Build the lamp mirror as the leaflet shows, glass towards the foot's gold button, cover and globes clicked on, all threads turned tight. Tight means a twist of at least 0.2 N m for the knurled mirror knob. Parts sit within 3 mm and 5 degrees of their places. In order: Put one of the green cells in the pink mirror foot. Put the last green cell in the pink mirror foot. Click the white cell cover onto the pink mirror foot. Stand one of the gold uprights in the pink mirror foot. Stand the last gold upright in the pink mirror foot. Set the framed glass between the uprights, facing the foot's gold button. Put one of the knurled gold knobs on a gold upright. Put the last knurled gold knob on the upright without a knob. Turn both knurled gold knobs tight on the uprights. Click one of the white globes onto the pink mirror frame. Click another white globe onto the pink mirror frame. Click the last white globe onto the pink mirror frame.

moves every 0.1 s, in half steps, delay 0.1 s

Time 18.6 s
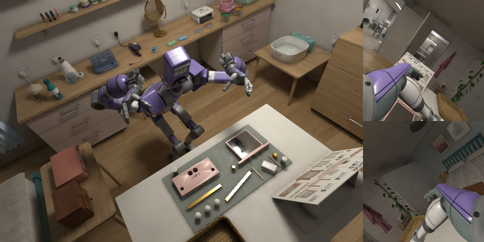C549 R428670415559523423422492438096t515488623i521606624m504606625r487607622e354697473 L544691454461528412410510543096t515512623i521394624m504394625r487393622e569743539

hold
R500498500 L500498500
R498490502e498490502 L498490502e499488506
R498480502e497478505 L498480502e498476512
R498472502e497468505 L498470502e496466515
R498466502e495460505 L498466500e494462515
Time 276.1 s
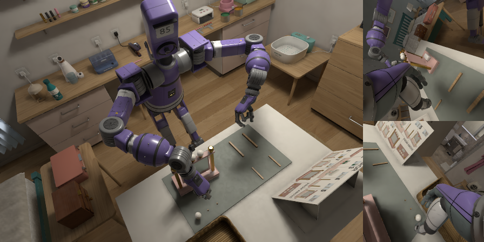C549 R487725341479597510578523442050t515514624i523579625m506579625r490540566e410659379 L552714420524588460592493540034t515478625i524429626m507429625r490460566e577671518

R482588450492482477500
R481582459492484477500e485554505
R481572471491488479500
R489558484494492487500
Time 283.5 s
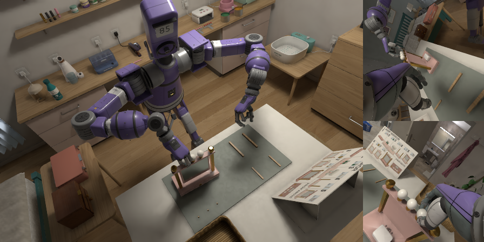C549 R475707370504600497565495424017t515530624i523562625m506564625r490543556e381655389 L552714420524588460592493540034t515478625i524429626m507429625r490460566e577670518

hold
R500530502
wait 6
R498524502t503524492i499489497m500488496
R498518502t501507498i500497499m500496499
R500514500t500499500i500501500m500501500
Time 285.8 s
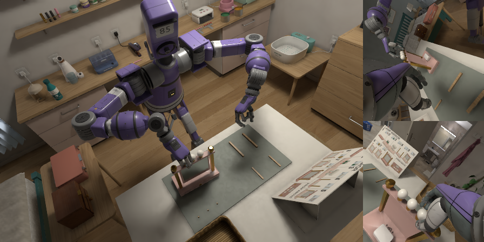C549 R475707370503600498565496424035t515522624i524571626m506572626r490541565e381655389 L553714420524588460592493540034t515478625i524429626m507429625r490460566e577670518

R509428492485500492500
R517416483476500488500
R524406476471500482500
R526404471468502481500e505476503
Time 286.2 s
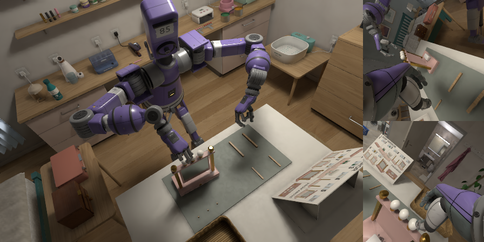C549 R477693368509599488564485425035t515522624i524571626m506572626r490540566e381652390 L552714420524588460592493540034t515478625i524429626m507429625r490460566e577670518

R521400468468502481500e503472506
R516406471470502481500
R508424476475502484500
R505446479482500487500
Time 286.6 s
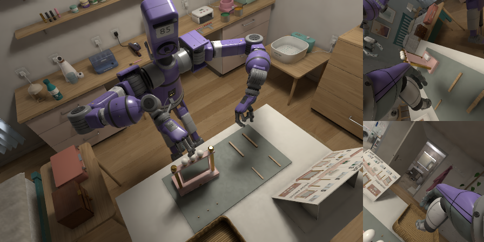C549 R482672361522591466560460430035t515522624i524571626m506572626r490540566e381647391 L553713420524588460592493539034t515478625i524429626m507429625r490460566e577670518

R502472488491500493500
hold
hold
hold
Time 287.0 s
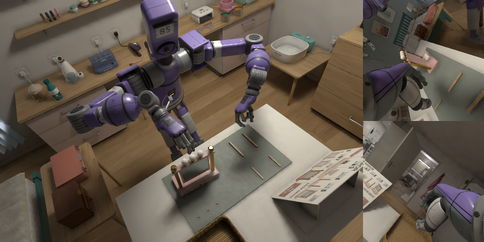C549 R483664358527587458557451434035t515522624i524571626m506572626r490540566e381647391 L552714420524588460592493540034t515478625i524429626m507429625r490460566e577670518

hold
hold
hold
hold
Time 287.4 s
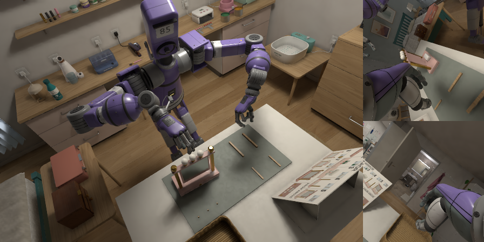C549 R483665358527587458557451434035t515522624i524571626m506572626r490540566e381647391 L552714420524588460592493540034t515478625i524429626m507429625r490460566e577670518

hold
hold
hold
hold
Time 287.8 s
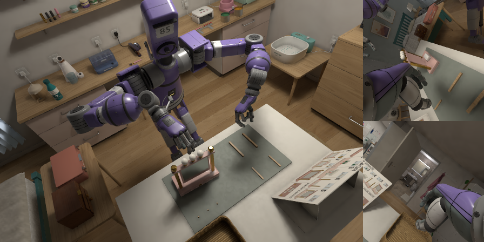C549 R483665358527587458557451434035t515522624i524571626m506572626r490540566e381647391 L552714420524588460592493540034t515478625i524429626m507429625r490460566e577670518

done
